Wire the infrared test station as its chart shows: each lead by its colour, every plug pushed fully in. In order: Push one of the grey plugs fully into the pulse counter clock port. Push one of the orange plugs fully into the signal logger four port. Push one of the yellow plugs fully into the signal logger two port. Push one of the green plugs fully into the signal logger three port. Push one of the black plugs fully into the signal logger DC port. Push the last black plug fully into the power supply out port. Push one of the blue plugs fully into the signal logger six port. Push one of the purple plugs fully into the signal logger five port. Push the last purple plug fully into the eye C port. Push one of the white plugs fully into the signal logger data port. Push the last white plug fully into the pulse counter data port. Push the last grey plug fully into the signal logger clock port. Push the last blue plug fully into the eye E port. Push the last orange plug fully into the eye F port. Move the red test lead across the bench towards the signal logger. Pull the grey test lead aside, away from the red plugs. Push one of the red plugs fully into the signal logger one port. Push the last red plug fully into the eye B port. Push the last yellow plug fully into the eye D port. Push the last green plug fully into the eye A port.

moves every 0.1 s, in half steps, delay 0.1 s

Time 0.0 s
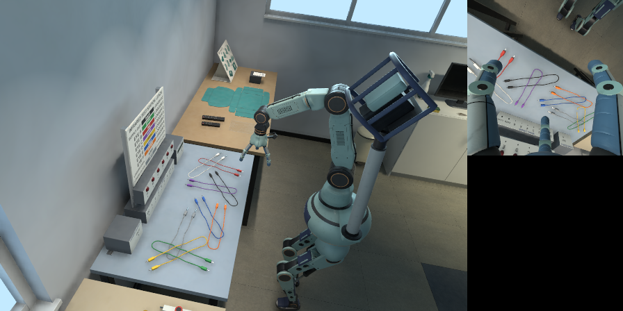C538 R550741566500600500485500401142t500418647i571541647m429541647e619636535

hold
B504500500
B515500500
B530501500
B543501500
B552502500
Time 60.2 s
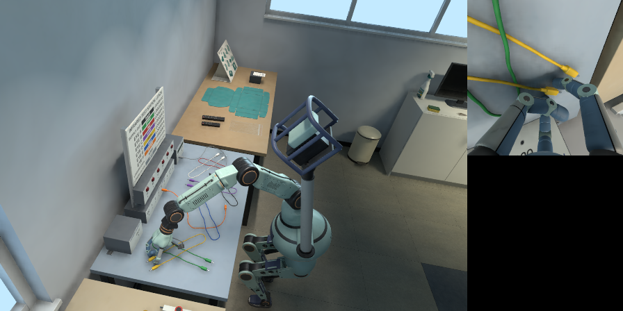C538 R439805451469591473431459440033t500527608i519511647m480511647e531718505

Rm501501500
hold
hold
Ri493496500m506496501
Ri489494496m510494497
Ri489494496m511493496
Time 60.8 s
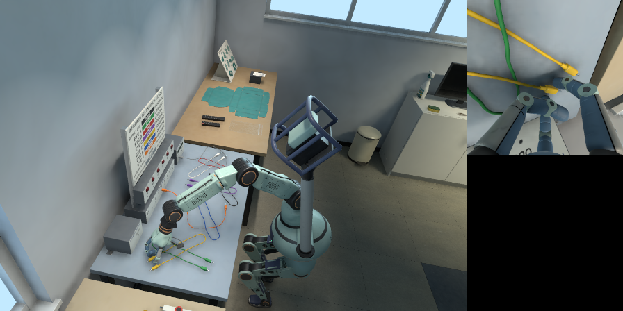C538 R439805451470591473432459439032t500527608i519511647m481511647e530718505

Ri488493494m512493494
Ri489494495m512494494
Ri488495494m513495493
Ri489498495m512497494
Rm512499494
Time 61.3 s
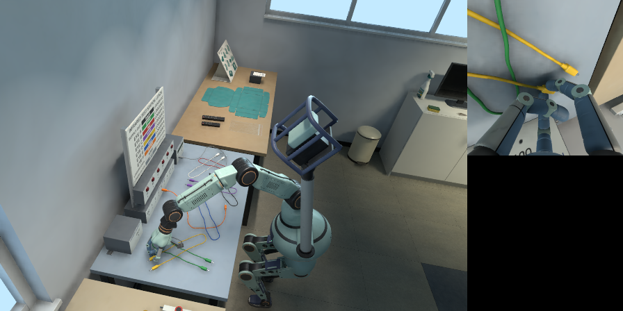C538 R439805451470591473432459439018t500527608i512503644m489503644e531718505

Rt500500498
Rt500499497
hold
hold
R499472502
R500444507
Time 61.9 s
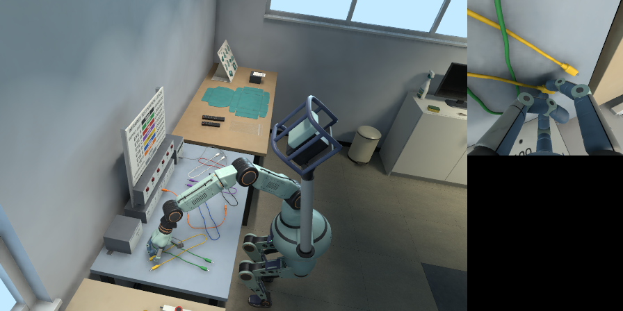C538 R439804451470591473432460439018t500526605i512503644m489503644e531718505

R504424517500504500500
R505422525501508498500
R504450517501508498500
R501484506
hold
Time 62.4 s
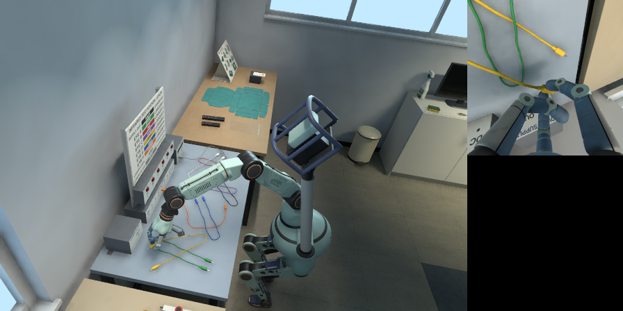C538 R440788455469592475429460442017t500526605i512503644m489503644e535711508

R500500500
R501494503
R505472522500508500500
R509450546501516498500
R514440571501524498500
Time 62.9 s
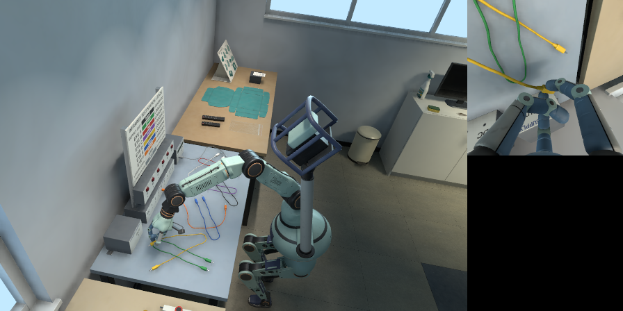C538 R440784458468592476426460445017t500526605i512503644m489503644e536710509

R518444587502528497500
R520456598504530498500
R520468603503532499500
R518480605503534499500
R516492605501534498500
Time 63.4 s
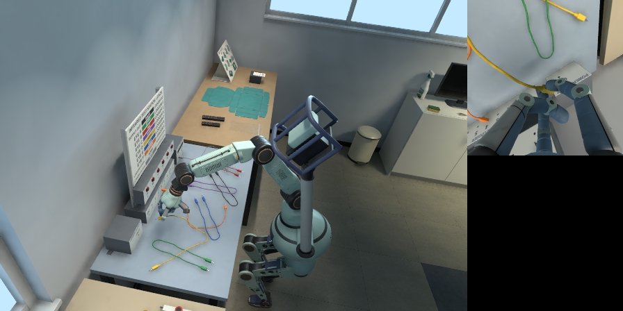C538 R445772481464592485415461464017t500526605i512503644m489503644e547697520

R510504606502536501500
R508514610501536503500
R502528604501536503500
R493544596502534504500
R478566579501532506500
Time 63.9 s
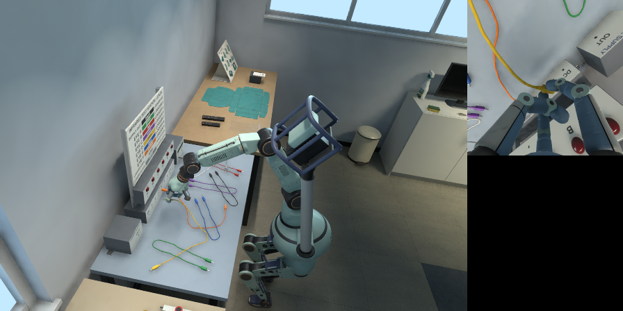C538 R447776513460592499409460498017t500526605i512503644m489503644e554692528

R468580558500528504500
R462582533501518503500
R462574511501510503500
R471554498
R482534495
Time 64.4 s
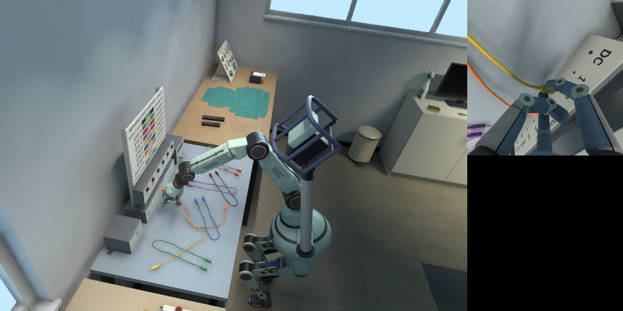C538 R439796525458590507411457514017t500526605i512503644m489503644e543699529

R491516496
R495506497
hold
hold
hold
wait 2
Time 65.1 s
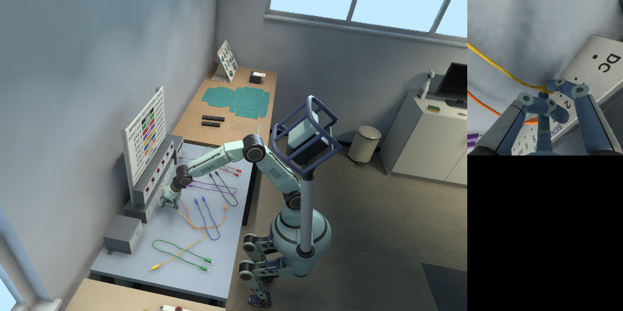C538 R437799524457590507411457514017t500526605i512503644m489503644e540703529

R498498503t500501502
R495496508502500501500t500500499
R495496511
R496496509501500503500
R494498506
R493500503t500500501
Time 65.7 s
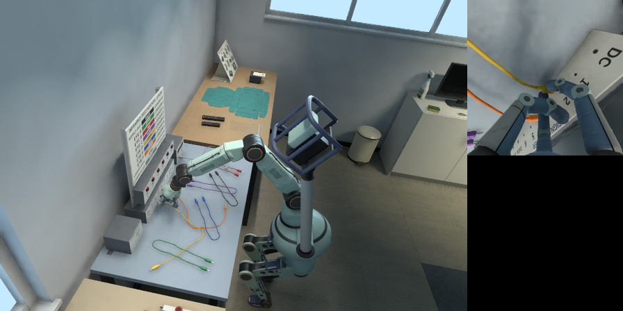C538 R435798526456590507411456514017t500526604i512503644m489503644e540703529

R492500502
R492500502498500499500
R491500503490500501500
R490500505479500503500
R491500506468500506500
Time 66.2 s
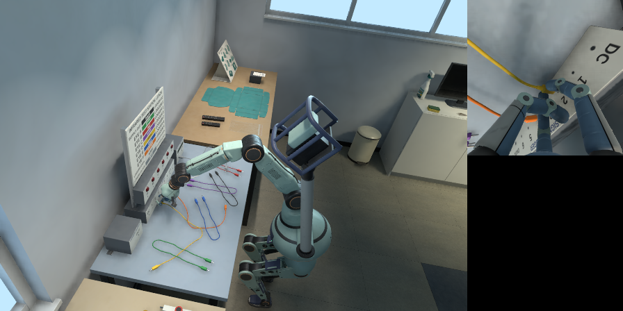C538 R433798526456590505411456515017t500526605i512503644m489503644e538704530

R493500507465500506500
R493500503496500502500
R492500495534498496500
R490500489553498491500
R491502492564500489500
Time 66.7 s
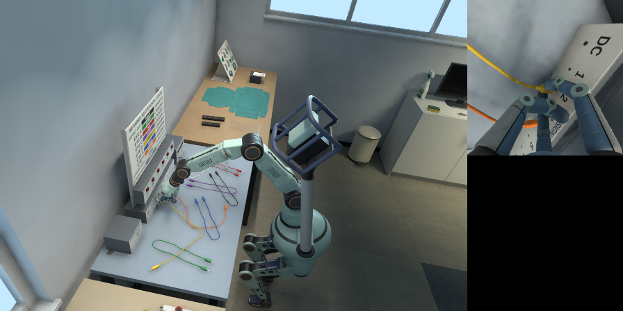C538 R432798527455589498412456518017t500526605i512501643m489501643e538704532

R491500496539502494500
R493498503485502505500
R496498509449500510500
R495500511441500510500
R493500507464500508500
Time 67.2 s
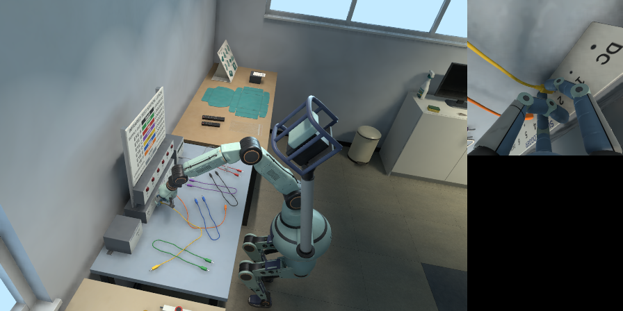C538 R431798527457590506411457514017t500526605i512501643m489500643e537706530

R493498500509500501500
R494500494534500496500
R499500494524500496500
R503500499
R502500501502500501500
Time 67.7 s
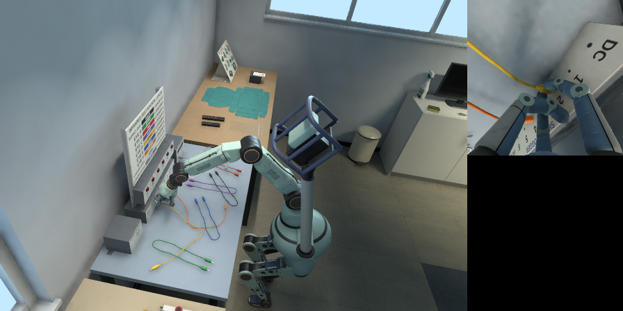C538 R431798527457590506411456514017t500526605i512500643m489500643e537705530

hold
hold
Rt500501502i507504499m493504499
hold
Ri508504499m493504499
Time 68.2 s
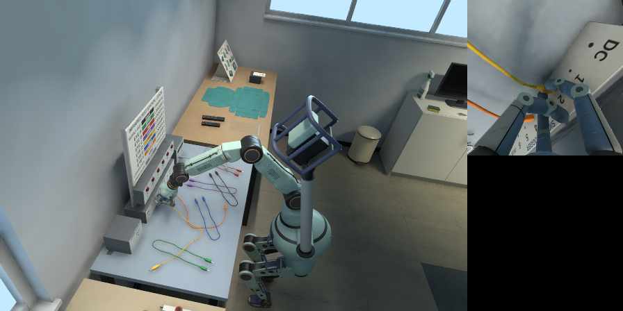C538 R432798527456590507411456514018t500526605i513501644m489502643e537705530

R500500500t500500498i508505500m491506500
Ri502504503m497505503
Ri498504503m500503503
Ri495502503m504501503
Rm503500502
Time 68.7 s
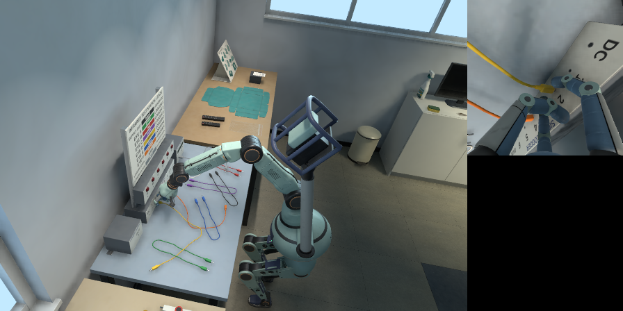C538 R431798527456590507411456514032t500527605i521508645m480509644e537705529

Rt500500501i498500501
Rt500500502
Rt500500502m501500501
Rt500500502
R504498498
R524492496500502500500t500500501
R540484493500504500500
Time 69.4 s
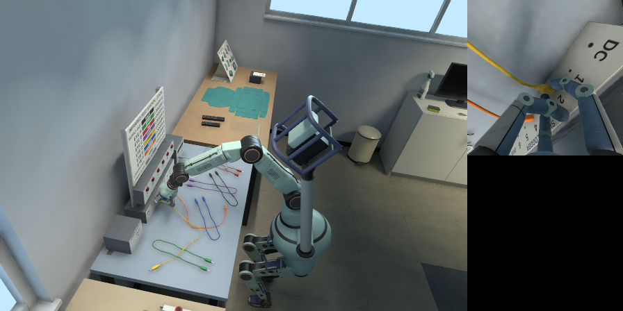C538 R432798527456590507411456514028t500527607i517509647m483509647e537705529

R530486493
R511496498
hold
hold
Ri492496500m508496500
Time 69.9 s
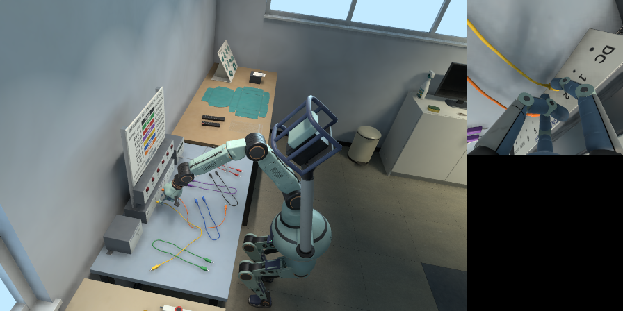C538 R437795526456590508412455515028t500527608i517509647m484509647e542701529

hold
Ri492496500m508496500
Ri494497499m505497499
Ri496498500
hold
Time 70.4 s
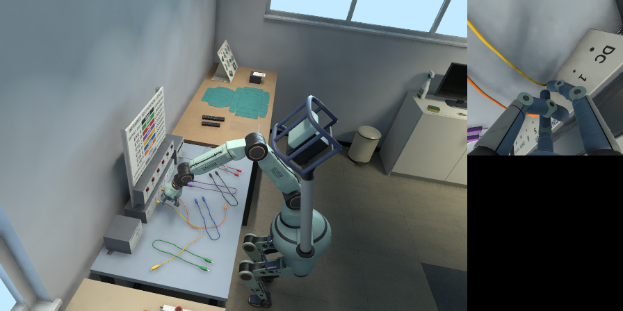C538 R437795526456590508412456515016t500527608i509505647m491505647e542701529

hold
Rm501500500
hold
Rt500500498
Rt500500497
hold
R500502500
R497506501
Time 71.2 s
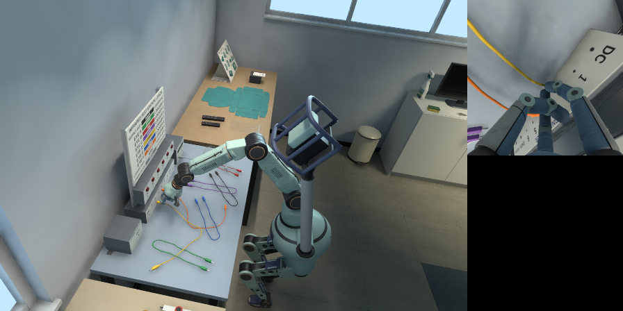C538 R437795526456590508412456515014t500527605i507504647m492504647e542701529

R494510501t500500501
R492508502
R492502502t500500502
R489498502t500500502
R483496504i499503499m501502500
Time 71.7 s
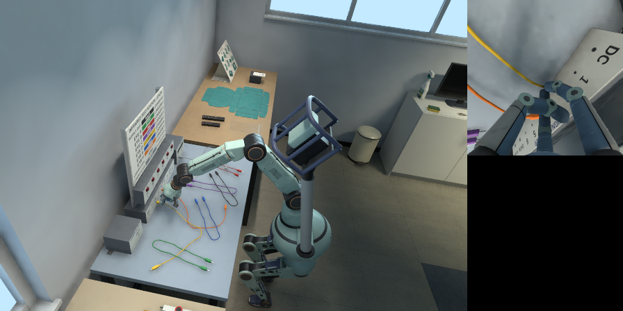C538 R436797526456590508412456515013t500527606i507502647m493503646e540702529

R483496504t500500498i499506499m502506501
R482498503i498512500m502511502
R484502502i498515502m502515503
R484502502i499516504m499517505
hold
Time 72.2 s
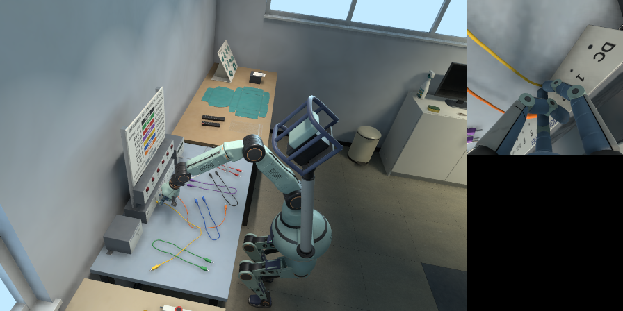C538 R434796526457590508411456515012t500527605i508501645m493500646e539703529

hold
Rt500500502i500505503m501506501
Ri500507503m501509500
R489502502t500500503i499510504m502513500
R507502500i499515504m502515500
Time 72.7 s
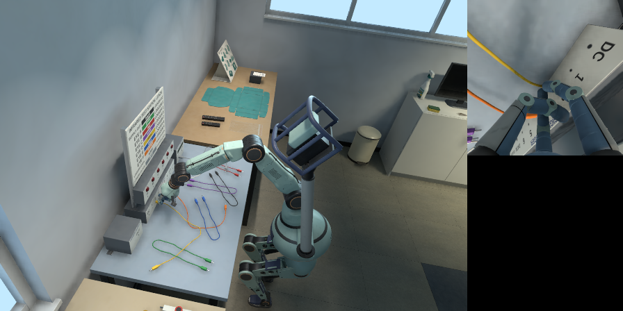C538 R434796526457590508411456515012t500527606i507499646m492499646e539704529

R520496499t500500498i501517504m501516501
R509472508i501517502m502515501
R492450516
R491464513i500490497m500489500
R497488505i499486497
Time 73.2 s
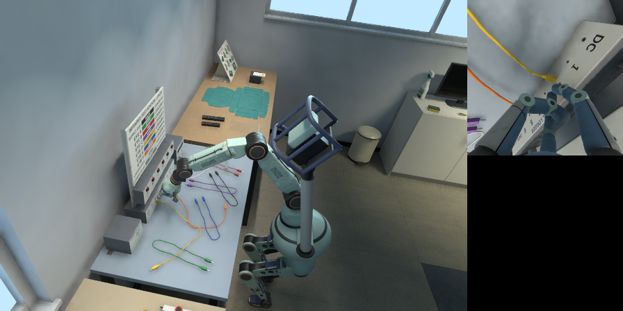C538 R435789528456589508412455515028t500527605i508518650m494518647e542700530

Rt500500501
hold
Rt500500502i508504500m492504500
Rt500500502
Ri507505500m492504500
